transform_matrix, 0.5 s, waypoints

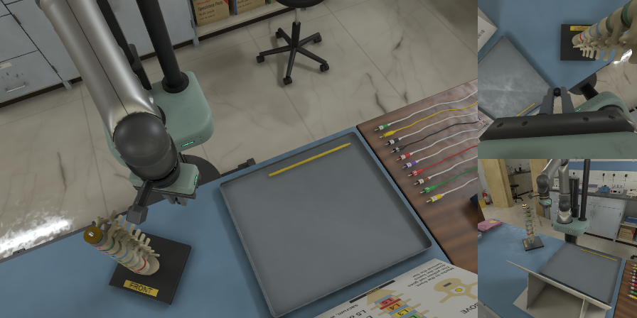R 427 58 275, -1 0 -100, -54 -84 0, 13. Base. Camera 732 114 904, -47 12 -87, 37 92 -7
matrix: 0.839 -0.544 -0.008 0.427 -0.544 -0.839 0.004 0.058 -0.009 0.001 -1.000 0.275; gripper: 0.013
base: 0.000 0.000 0.000

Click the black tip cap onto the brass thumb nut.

matrix: 0.999 0.033 -0.012 0.460 0.033 -0.999 -0.001 -0.048 -0.012 0.001 -1.000 0.396; gripper: 0.000
